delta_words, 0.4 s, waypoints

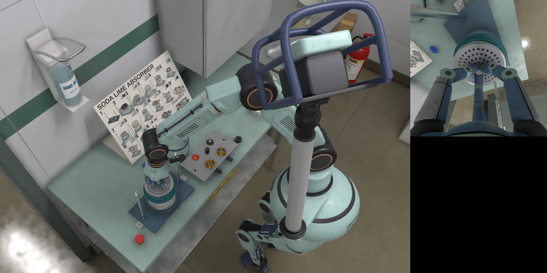R -164 1131 633, -6 100 4, -13 3 -99, 8, tips 0 -12 146, 11 7 146, -10 6 147. Base. Camera 1283, 0 80 60, 100 0 0

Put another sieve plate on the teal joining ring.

R down 10 close 8t500511494i488492492m513491492 B500500500
